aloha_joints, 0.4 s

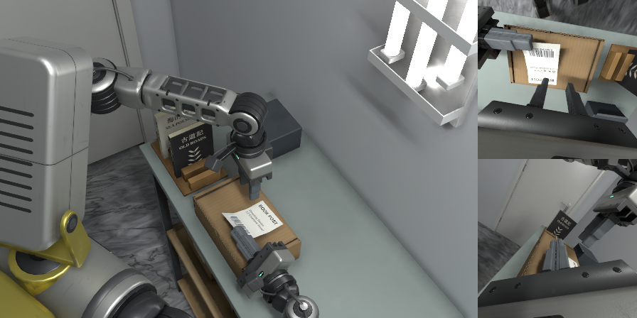R joints -12 57 -15 124 -37 33 -146, 354 -120 112, 36 93 2, 59 -25 77, 0. L joints 101 -2 -95 71 104 -87 44, 441 -84 146, -3 -3 -100, 48 88 -4, 35. Torso joints 348. Base. Camera -115 -482 1073, 50 38 -77, 59 -81 -1
[1.764, -0.035, -1.656, 1.239, 1.821, -1.523, 0.763, 0.32, -0.204, 0.988, -0.257, 2.156, -0.641, 0.584, -2.550, 0.00, 0.348, 0.000, 0.000, 0.000]

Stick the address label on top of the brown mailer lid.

[1.670, -0.222, -1.704, 1.049, 1.739, -1.481, 0.683, 0.32, -0.181, 0.997, -0.308, 2.117, -0.570, 0.585, -2.402, 0.00, 0.348, 0.000, 0.000, 0.000]
